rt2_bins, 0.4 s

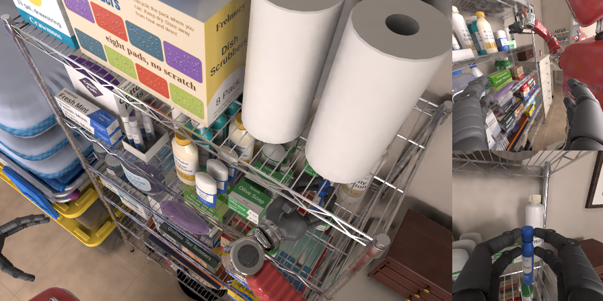R 295 -589 1361, 50 -86 -1, -86 -50 1, 16, tips 18 -16 146, 18 16 146, -18 17 146, -18 -17 146. L 357 110 1149, -23 -97 -7, -95 24 -19, 126, tips 18 74 147, 18 -74 147, -18 -74 147, -18 74 147. Camera -57 -295 2108, 55 -11 -83, -17 -98 2

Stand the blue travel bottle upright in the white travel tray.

0 146 197 153 119 119 147 253 128 128 128 128 128 128 128 128 128 128 128 128 128 128 128 128 128 128 0 128 128 128 128 128 128 128 128 128 128 128 128
